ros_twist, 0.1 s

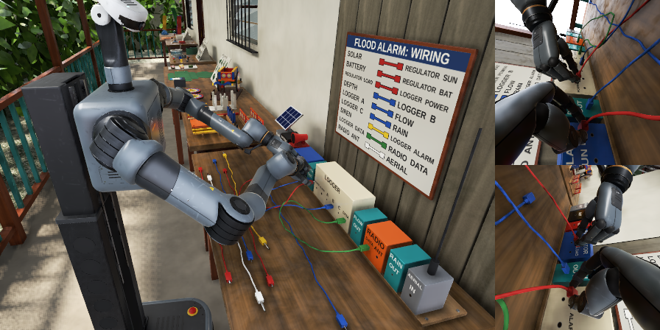R 627 103 911, 66 7 -75, 11 98 19, 3, tips 14 32 123, 24 58 125, 6 45 64, -14 43 56. L 608 235 912, 67 10 -74, -34 92 -19, 3, tips 16 -33 123, 25 -59 125, 6 -45 64, -14 -43 56. Base. Camera 289 -891 1499, 10 89 -45, 99 -12 -1

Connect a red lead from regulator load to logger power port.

right_twist: {linear: {x: 0.000, y: 0.007, z: -0.076}, angular: {x: -0.01, y: 0.06, z: -0.18}}
right_gripper: {position: 0.000}
right_thumb: {thumb_x: 0.000, thumb_y: 0.000, thumb_z: 0.000}
right_index: {index_x: 0.000, index_y: 0.000, index_z: 0.000}
right_middle: {middle_x: 0.000, middle_y: 0.000, middle_z: 0.000}
right_ring: {ring_x: 0.000, ring_y: 0.000, ring_z: 0.000}
left_twist: {linear: {x: 0.010, y: 0.004, z: -0.069}, angular: {x: 0.02, y: 0.04, z: -0.04}}
left_gripper: {position: 0.001}
left_thumb: {thumb_x: 0.000, thumb_y: 0.000, thumb_z: 0.000}
left_index: {index_x: 0.000, index_y: 0.000, index_z: 0.000}
left_middle: {middle_x: 0.000, middle_y: 0.000, middle_z: 0.000}
left_ring: {ring_x: 0.000, ring_y: 0.000, ring_z: 0.000}
cmd_vel: {linear: {x: 0.000, y: 0.000}, angular: {z: 0.00}}
